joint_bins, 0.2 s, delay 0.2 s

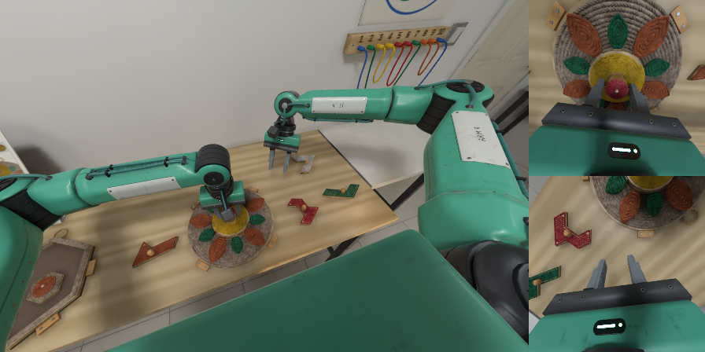R joints 98 50 -103 105 -67 82 -92, 520 -213 898, -28 21 -94, 59 81 1, 40. L joints 80 18 -87 117 81 -93 89, 420 -13 862, 0 0 -100, 16 99 0, 47. Torso joints 555. Base. Camera 129 -27 1343, 62 -22 -75, -33 -94 0

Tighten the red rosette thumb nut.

128 128 128 128 128 128 128 92 123 127 133 128 125 122 211 108 128 128 128 128
